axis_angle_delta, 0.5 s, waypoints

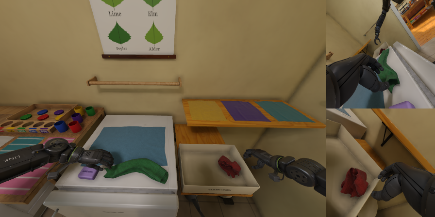R 440 -438 132, 17 3 -98, 97 18 18, 36, tips 13 15 105, 18 63 105, 3 64 106, -11 64 102, -23 66 92. L 394 260 165, 2 -35 -94, -8 93 -35, 32, tips 13 -17 105, 18 -61 105, 3 -62 105, -11 -62 102, -23 -64 92. Base. Head 0 34. Camera 140 -1 664, 82 0 -57, 0 -100 0

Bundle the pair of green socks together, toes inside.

right position: 0.0 -0.1 0.0; rotation: 0.24 -0.93 -0.29 0.7; gripper: 3.6; thumb: 0.0 0.0 0.0; index: 0.0 -0.1 0.0; middle: 0.0 0.0 0.0; ring: 0.0 0.1 0.0; little: 0.0 0.0 0.0
left position: -0.4 -1.0 -0.8; rotation: 0.94 0.13 0.31 19.3; gripper: 3.4; thumb: 0.0 0.0 0.0; index: 0.0 -0.1 0.0; middle: 0.0 0.0 0.0; ring: 0.0 0.0 0.0; little: 0.0 -0.1 0.0
base: 0.0 0.0 0.0
